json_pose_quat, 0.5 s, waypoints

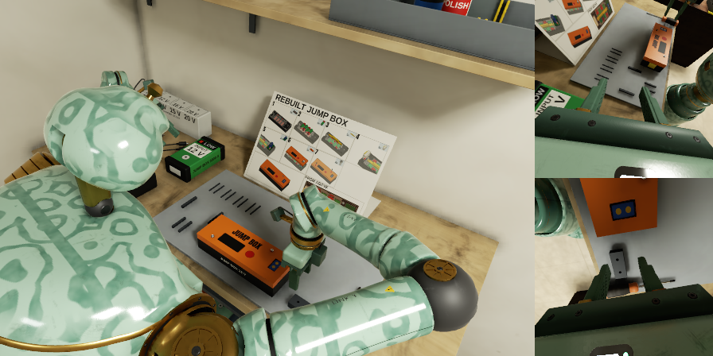R 421 -137 99, 1 0 -100, 98 18 1, 46. L 454 401 201, 25 -77 -58, -95 -30 0, 54. Base. Camera -56 -440 804, 59 52 -61, 69 -72 5
{"right": {"position": [0.421, -0.137, 0.099], "rotation": [0.004, 0.641, 0.768, 0.005], "gripper": 0.046}, "left": {"position": [0.454, 0.401, 0.201], "rotation": [0.269, 0.718, -0.525, 0.369], "gripper": 0.054}, "base": [0.000, 0.000, 0.000]}

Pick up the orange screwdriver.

{"right": {"position": [0.433, -0.207, 0.098], "rotation": [-0.005, 0.192, 0.981, 0.003]}}
